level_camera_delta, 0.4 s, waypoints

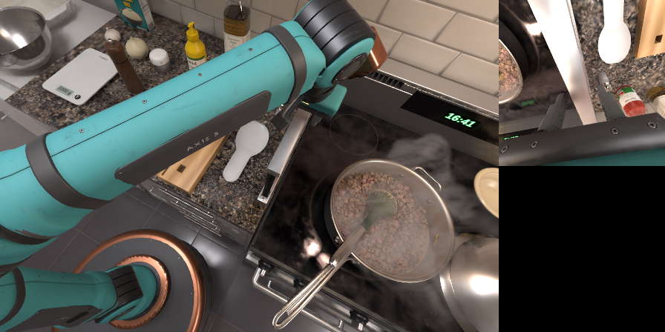R 137 396 317, 13 95 26, -89 0 45, 52. Camera 1512, 5 90 43, 100 -5 0

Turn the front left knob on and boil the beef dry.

R500494500500500500500
